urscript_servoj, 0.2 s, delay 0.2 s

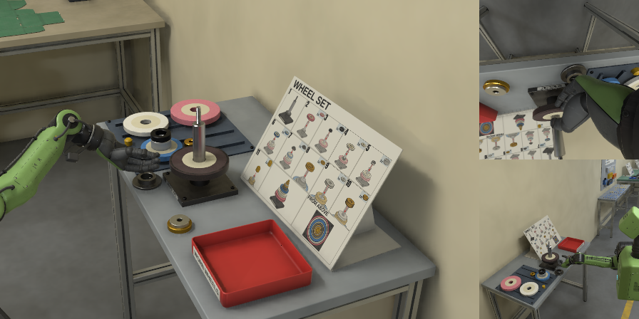R joints -2 42 120 -71 -93, 507 -450 94, 62 -78 1, 40 30 -87, 26, tips 15 26 124, 21 67 125, 4 68 125, -12 68 122. Torso joints 628. Base. Camera -338 -1612 930, 61 62 -50, 72 -70 2
servoj([-0.0320, 0.7375, 2.0916, -1.2423, -1.6232])
rq_move(186)
set_thumb([0.015, 0.026, 0.124])
set_index([0.021, 0.067, 0.125])
set_middle([0.004, 0.068, 0.125])
set_ring([-0.012, 0.068, 0.122])
set_torso([0.628])
set_base([0.000, 0.000, 0.0000])

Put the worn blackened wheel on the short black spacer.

servoj([-0.0535, 0.7637, 1.9809, -1.2138, -2.0765])
set_index([0.021, 0.068, 0.125])
set_middle([0.004, 0.067, 0.125])
set_base([0.000, 0.000, -0.0001])
